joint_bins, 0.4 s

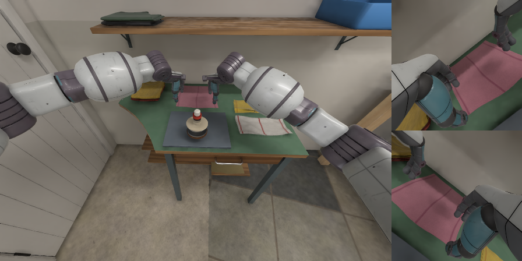R joints 100 30 -61 89 38 -71 43, 931 -70 816, 12 2 -99, 98 15 12, 62, tips 22 18 153, 30 99 155, 6 100 155. L joints 117 38 -86 88 51 -56 51, 941 123 816, 13 -2 -99, -98 16 -13, 61, tips 21 -18 153, 30 -99 155, 5 -99 155. Torso joints 289. Base. Head 2 46. Camera 256 2 1239, 69 2 -72, 3 -100 0

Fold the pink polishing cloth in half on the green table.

135 116 125 92 137 141 112 133 128 128 128 128 128 128 128 128 128 128 110 128 92 142 135 106 133 128 129 128 128 127 128 128 128 128 128 128 128 128 128 128
